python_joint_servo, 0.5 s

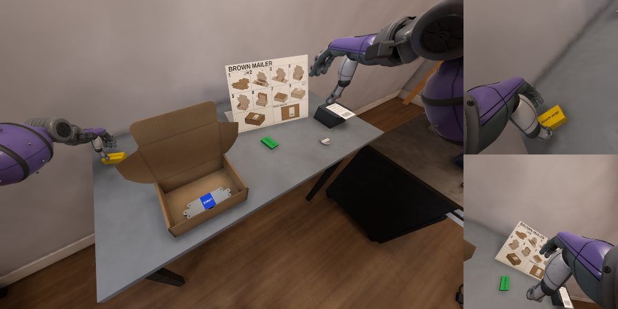R joints 71 51 -23 119 52 -85 29, 534 -222 1177, 30 6 -95, 93 20 30, 76, tips 14 1 124, 21 92 125, 4 92 125, -13 93 122. L joints 73 57 -62 56 74 -40 6, 587 490 881, -1 -2 -100, -99 -16 1, 54, tips 15 -12 125, 21 -81 126, 4 -80 126, -12 -81 122. Torso joints 482. Base. Head 0 49. Camera 138 0 1370, 66 0 -75, 0 -100 0
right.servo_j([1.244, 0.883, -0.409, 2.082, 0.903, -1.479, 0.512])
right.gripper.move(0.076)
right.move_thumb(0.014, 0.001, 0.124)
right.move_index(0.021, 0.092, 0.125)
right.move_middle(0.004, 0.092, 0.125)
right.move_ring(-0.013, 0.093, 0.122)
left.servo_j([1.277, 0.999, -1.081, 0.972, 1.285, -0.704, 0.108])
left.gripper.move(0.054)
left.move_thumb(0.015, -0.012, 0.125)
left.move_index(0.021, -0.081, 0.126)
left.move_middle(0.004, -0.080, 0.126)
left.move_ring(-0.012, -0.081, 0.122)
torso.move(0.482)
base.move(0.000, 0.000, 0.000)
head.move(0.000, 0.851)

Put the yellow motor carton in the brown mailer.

right.servo_j([1.245, 0.881, -0.410, 2.081, 0.903, -1.480, 0.511])
left.servo_j([1.236, 0.933, -1.069, 0.866, 1.311, -0.639, 0.037])
left.gripper.move(0.016)
left.move_thumb(0.015, -0.028, 0.124)
left.move_index(0.021, -0.065, 0.126)
left.move_middle(0.004, -0.063, 0.126)
left.move_ring(-0.012, -0.063, 0.122)
